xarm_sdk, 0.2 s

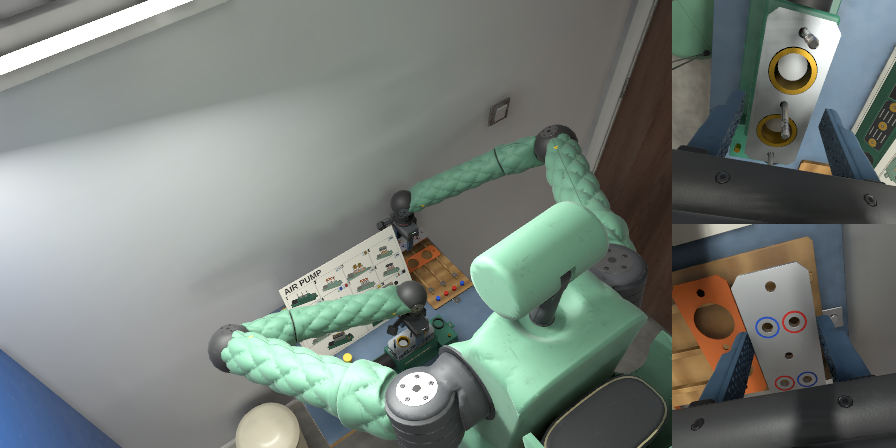R 776 -227 63, 1 0 -100, 100 0 1, 55. L 442 -3 128, 1 0 -100, 100 1 1, 66. Base. Camera -205 496 1636, 58 -28 -76, -53 -84 -10
right.set_servo_cartesian([776.1, -226.6, 63.1, 179.7, 0.0, 90.2])
right.set_gripper_position(428)
left.set_servo_cartesian([442.3, -3.2, 128.2, 179.7, 0.2, 90.7])
left.set_gripper_position(507)
base.move(0.0, 0.0, 0.0)

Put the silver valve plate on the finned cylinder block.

right.set_servo_cartesian([776.3, -226.8, 108.3, 179.8, 0.1, 90.2])
right.set_gripper_position(390)
left.set_servo_cartesian([448.8, 17.6, 166.1, 179.8, -0.8, 90.7])
left.set_gripper_position(438)
